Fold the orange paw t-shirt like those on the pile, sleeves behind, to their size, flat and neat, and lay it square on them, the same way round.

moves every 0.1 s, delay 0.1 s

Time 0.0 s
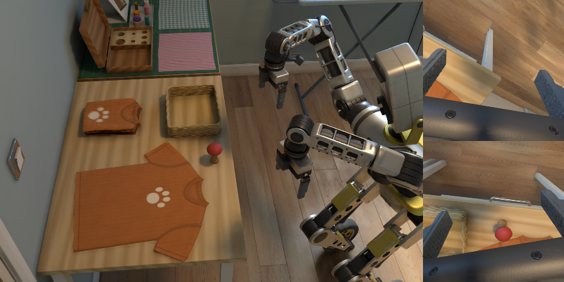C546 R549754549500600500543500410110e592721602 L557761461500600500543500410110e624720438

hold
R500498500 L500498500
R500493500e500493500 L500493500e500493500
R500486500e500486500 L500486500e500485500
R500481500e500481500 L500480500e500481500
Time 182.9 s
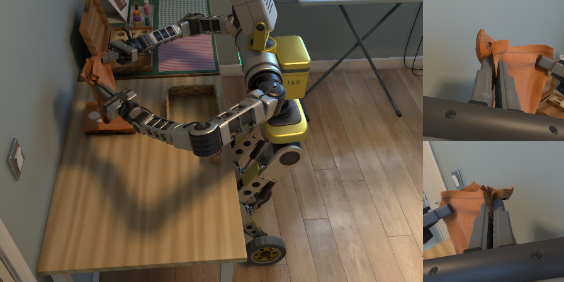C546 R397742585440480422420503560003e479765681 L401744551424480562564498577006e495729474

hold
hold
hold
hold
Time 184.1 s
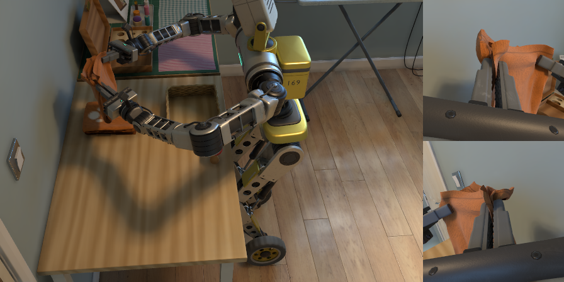C546 R398742585440480422420502560003e478765681 L402744552424480562564498577006e495729474

hold
R496501502 L496501502
R492501504 L492501504
R489502506500500501500 L488502506499500501500
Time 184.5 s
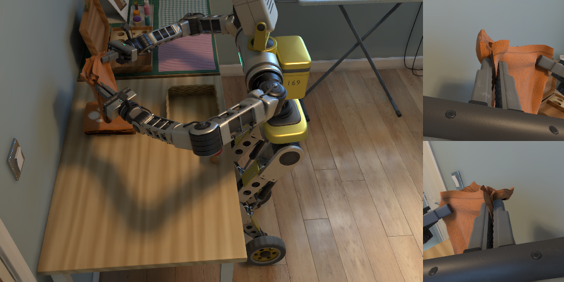C546 R397742585440480422420502560003e478765681 L401744552424480562564498577006e495729474

R487503506 L487502506
R486503507501500501500e494487500 L486504506
R485504507501500501500e494483501 L485505507500500501500
R484505508e494485499 L484505507499500501500
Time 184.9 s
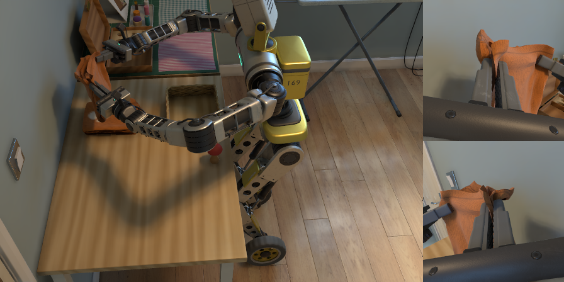C546 R391744588441480422420501561003e476761681 L395746555425479563564499577006e490731478

R484506508500500502500e494488497 L483505507499500501500
R484507507501500502500 L483508507499500501500
R483507507501501501500 L483508507499499501500
R484508506501501501500 L484508507499499501500
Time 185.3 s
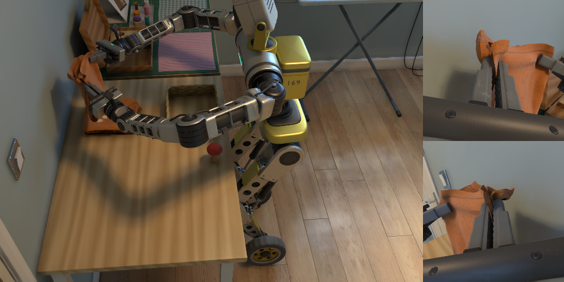C546 R384746591441479422421498561003e473755680 L388748558425479563564501577006e485733485

R485508506501500502500 L484508506499500502500
R485510506 L484509505
R485510506500499502500 L485511505499500501500
R486511505 L486511505499500502500
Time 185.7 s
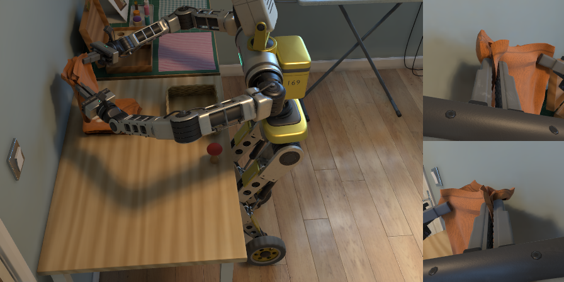C546 R377750594441478422421496561003e470754676 L380752561426478563564504576006e480736493

R488512504501500502500 L487511505499500502500
R489512504501500502500e493499488 L488512504499500502500
R489511505501500502500 L489511503
R490510504 L490511503499500501500
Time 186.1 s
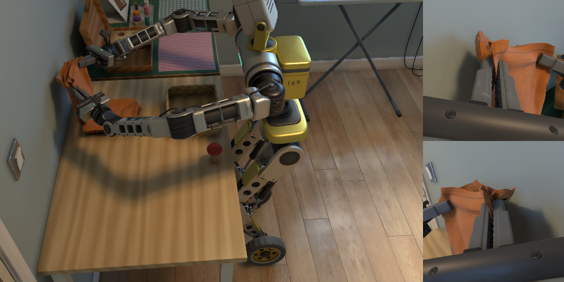C546 R372756596442477422421493561003e468754670 L375757563427477564565507576006e476740501

R492510503500500501500 L492510503499501501500
R493510502500500501500 L493509502
R495508501 L494507501500500501500
R498504501500500501500 L497505501
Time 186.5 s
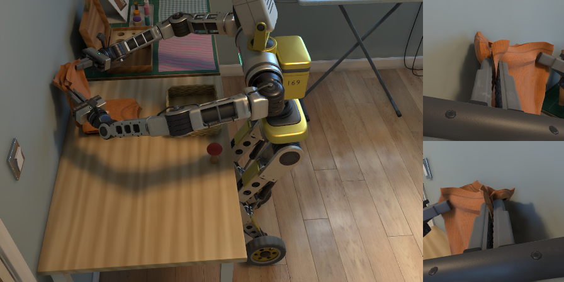C546 R368760597442476422421492561003e465755665 L371761564428477565565508575006e474745508

hold
R500499500
hold
hold
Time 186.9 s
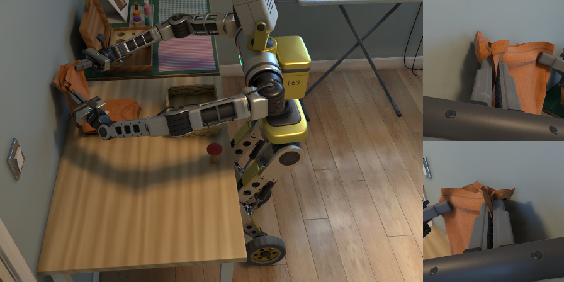C546 R368760597443476422421491561003e465755664 L371762564428476565565509575006e474746509

hold
hold
hold
hold
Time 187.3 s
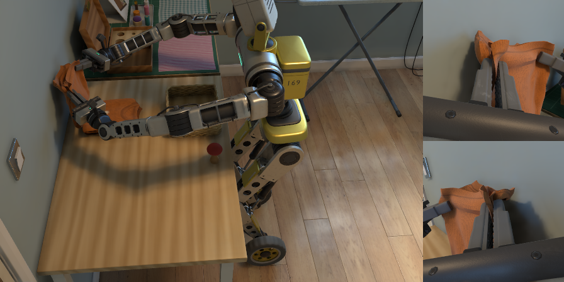C546 R368760597443476422421491561003e465755664 L371762564428476565565509575006e474746509

R500500500
hold
hold
hold
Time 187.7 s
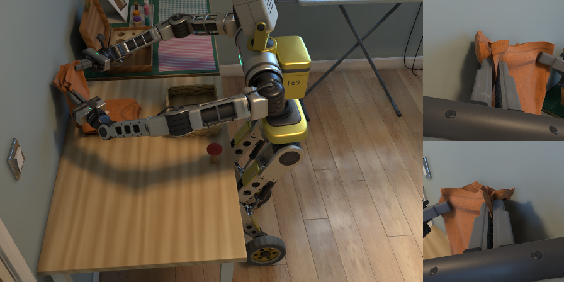C546 R368760597443476422421491561003e465755664 L371762564428476565565509575006e474746509

R501501500501499500500
R503504500502498501500 L503503500499501501500
R505507501502498501500 L506507500498502501500
R507509501503497501500 L507510500497503500500
R508509500503496502500 L508510500496503501500
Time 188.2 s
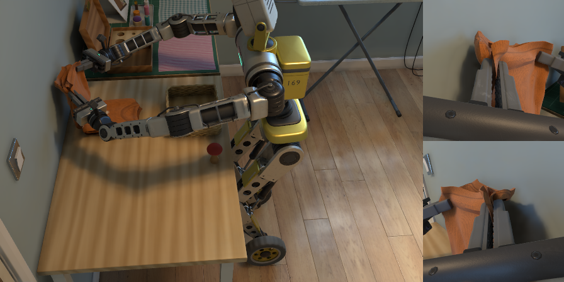C546 R369762598444477420420490559003e465755664 L372764564429477567566510574006e474747509

R509508500504496502500e500496503 L510508500496504502500
R511508500505495503500e502494505 L511507500495504502500
R513506501505495504500e501494506 L512506501494504502500
R515506501506495504500e502493509 L513506502494505502500
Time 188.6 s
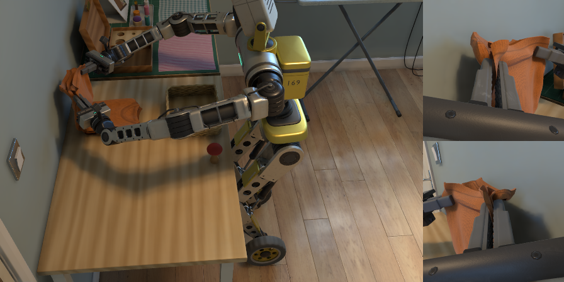C546 R373766598450480416417484553003e466754666 L376768564433480572570516570006e475746506

R515506501506494503500e502491509 L515505501494506502500e504496491
R516506501506494503500e502492508 L515505501493506503500e504496489
R515507501507494504500e502494507 L515506501493506503500e503497490
R515507501507494505500e501493505 L515508502493506503500e502499491
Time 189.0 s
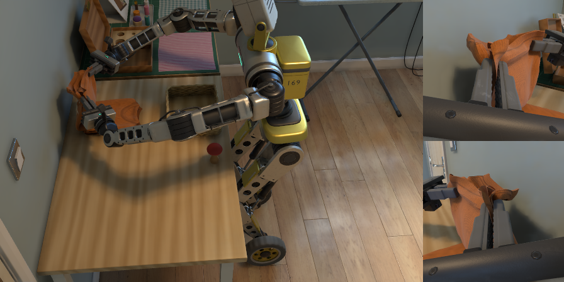C546 R379769598458485411414475545003e467751670 L383770565440485579574525562006e476744502

R515508502506494507500e500493503 L514509501492506505500e503500493
R515508501506493508500 L514508501492506506500
R514510501507493508500 L513509500492506507500
R514511501507494508500e499495500 L513510501492507507500e501504496
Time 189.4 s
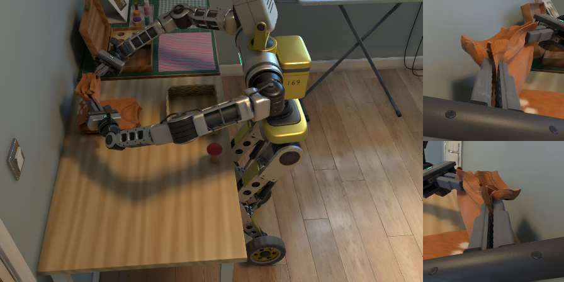C546 R386772599467491406414462534003e467749671 L389774565448491585577537551006e477744499

R513511501506494508500e499495499 L513510501492507507500
R513510501506493509500 L513510500492506507500
R512511501507493509500 L512510500492506507500
R512511501507494508500 L511511501492507507500
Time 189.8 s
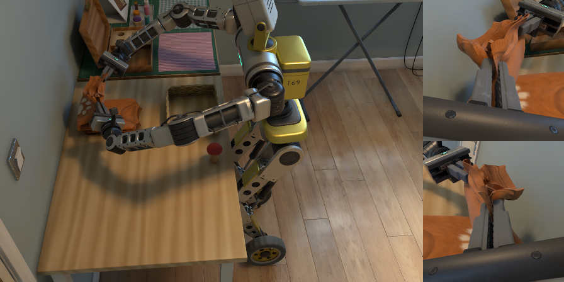C546 R392777599478496403417449521003e467747671 L395778566457497590577551538006e478744497

R511510501507494509500 L510510501492507508500
R510510501506493510500 L510509501492507509500
R510509500506493510500e496495494 L510509501492507509500
R510510500506493510500 L509509501493506509500
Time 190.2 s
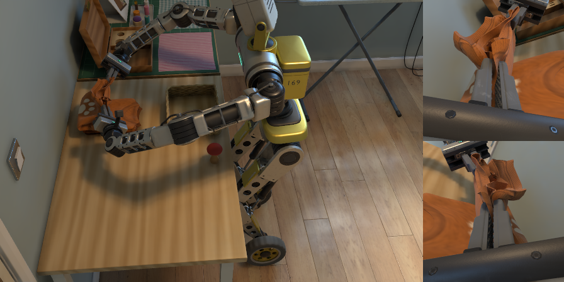C546 R397781600487504401424436508003e466747671 L399783566467503594573564523006e478744498

R509508501505493511500 L509508501493506509500
R509509501505494510500 L508508501493507508500
R508509501506494510500 L507508501493506508500
R507508501505494510500 L507508501493506508500
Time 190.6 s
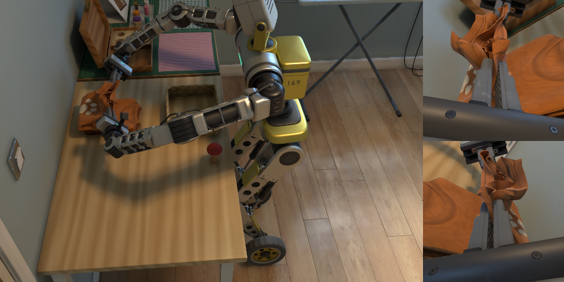C546 R401785600496510401434425495003e466746669 L403786567476510596565575509006e477744499

R506507500505494509500 L507507500494506508500
R506508501505495508500 L506507500494505508500
R505506501504495508500 L505506500494505507500
R505506501504495508500 L505505500495505507500
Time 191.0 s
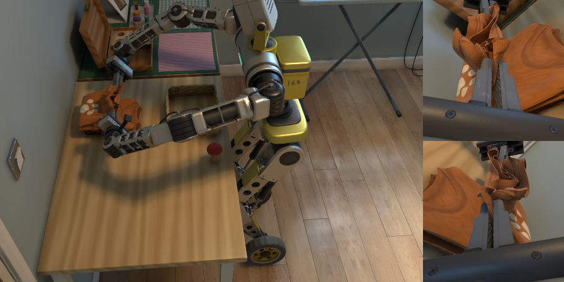C546 R404789600503518402446417484003e465746668 L406790567482517597556583496006e477743500

R504506501504496507500 L504506500495504506500
R504505500503496506500 L504506500496504505500
R503504500503496505500e499496496 L503504500496504505500
R503504500503497505500e497494496 L502504499496503504500
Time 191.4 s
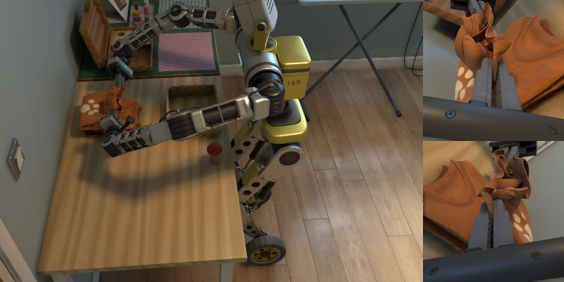C546 R406791601507523403457413476003e465745667 L408792567487523597547587486006e476743501

hold
hold
hold
hold
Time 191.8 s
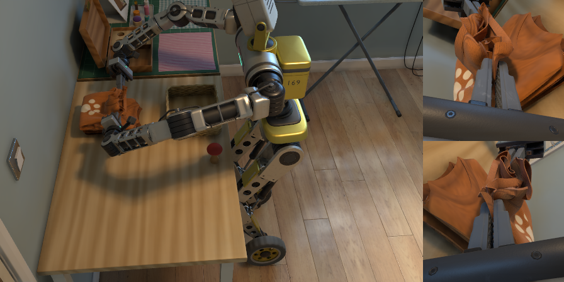C546 R407792600508526404461412473003e464744666 L409793567489526596543588482006e476743502

R500500501
hold
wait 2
R501501500501498502500 L502502500499501502500
R502503501501497504500 L503503501498503504500
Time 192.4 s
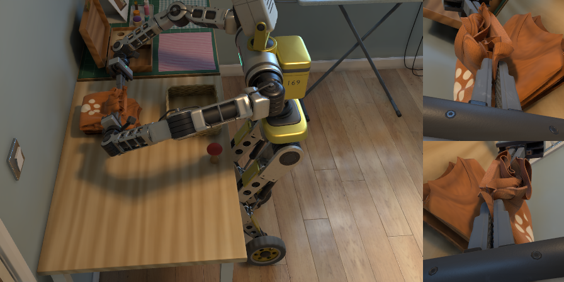C546 R407792601509526404462412473003e464744667 L409793567489526596543588482006e476743502

R504505501502496505500 L503504501497504504500
R505505501502495506500 L504505501497505505500
R505506501503495506500 L505506500496505506500
R505507501503495506500 L505506500496505506500
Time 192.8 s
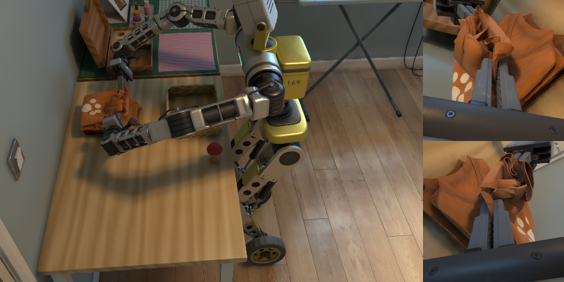C546 R408794601513529405471410468003e464744666 L410795567493529595535590475006e476743503

R505507501503494507500 L505506501496506506500
R505508501503493508500 L505508500495507507500
R505508501504493508500 L505508500495506507500
R505508502504494507500 L505508500495506506500
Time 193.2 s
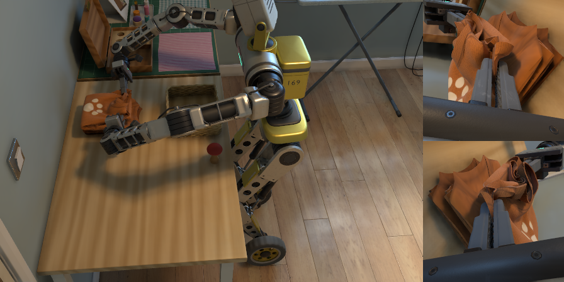C546 R411798602518535408484409462003e463744664 L412798568498535594523591466006e475743505

R504508501504494507500 L504507500495506506500
R504509501503495507500 L504508499495505506500
R503508501503495506500 L503507499496505505500
R503507502503496505500 L503507499496504504500
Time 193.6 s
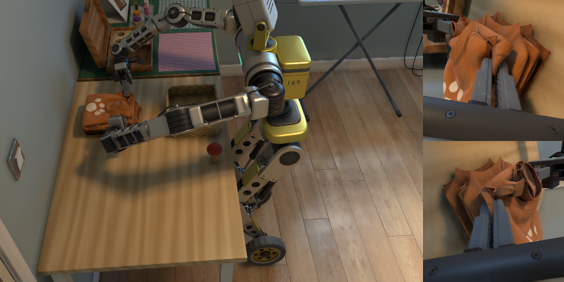C546 R412802602521542412497410457003e462743662 L414802568502542591512590458006e475743506

R502506501503496505500 L503508500496504504500
R502506501503497504500 L503508500497503503500
R501505500502498502500 L502506501498502501495
hold
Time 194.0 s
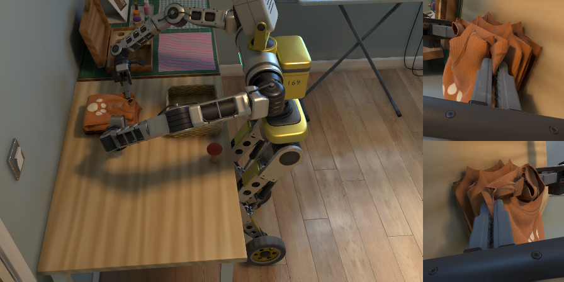C546 R413803602522546414505412454003e462742661 L415803567504546589504589454006e474742507

hold
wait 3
R501500499500500499511 L502501501499500500510
R501498499 L502499502
R501499499501500499500 L502500501499500499500
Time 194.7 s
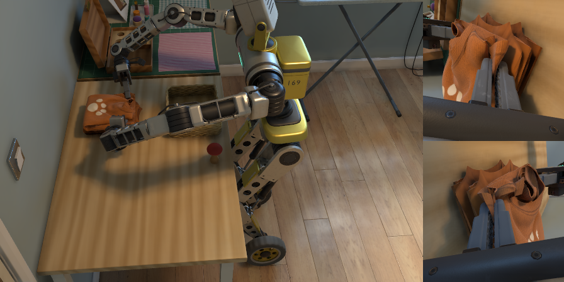C546 R413803602523546414505411454014e462741661 L415803568504546589504589454014e474742507

R501499499 L502500501
R501499499 L502500501
R501499499 L501500501
R500499500 L501500500
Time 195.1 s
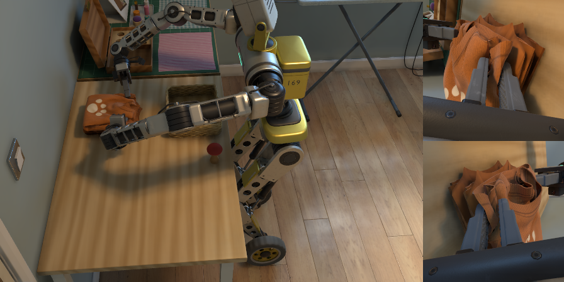C546 R413802602523546414505412453014e462740661 L415802568504547588504588453014e474740506

R500500503 L502500498
R499500506 L502501494
R499500509500501500500 L501501490
R499500511 L501501488
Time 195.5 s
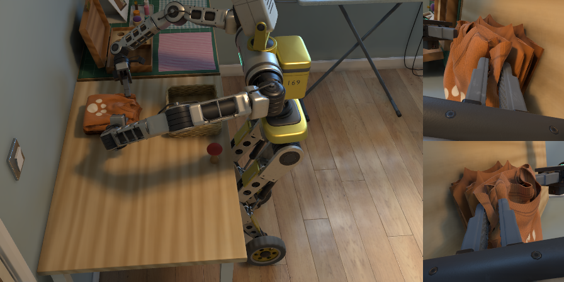C546 R413802603523546414505412453014e462740661 L416802567504546588504588453014e475740506

R499500512499501500500 L501501487500499500500
R498500511 L501501488501499500500
R498500509 L500501489
R499500506 L500501491
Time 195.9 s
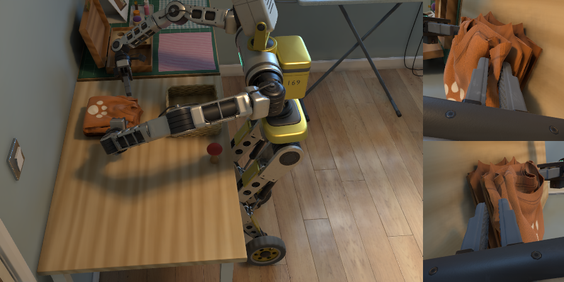C546 R413802608522546414504411454014e463741664 L416802562504546589505589454014e476740503

R500500505 L500501494
R500497502500501501500 L501499497499499500500
R499494500 L501495499
R499490499500501501500 L501490500499498501500
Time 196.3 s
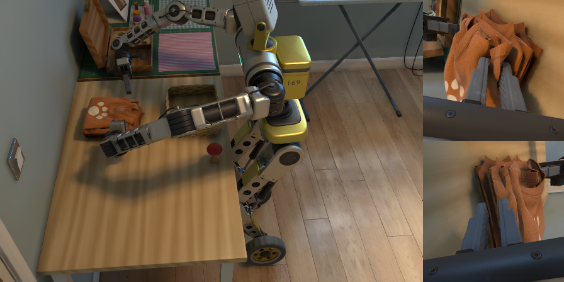C546 R413801610521546414504411454014e463740665 L417802560503546589505589454014e476740501

R499486499501502501500 L500486501
R500485499501502501500 L500484501500498501500
R500486499500502501500 L500485501499498501500
R499489499500502501500 L501488501499498501500
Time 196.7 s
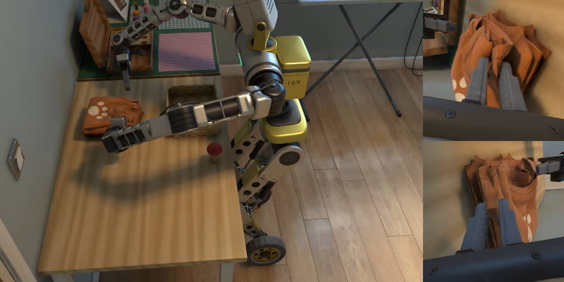C546 R412796610518547413504412453014e464735667 L417796560500547589505588454015e477734498

R499492499 L501492501
R500496499 L500496500
hold
hold
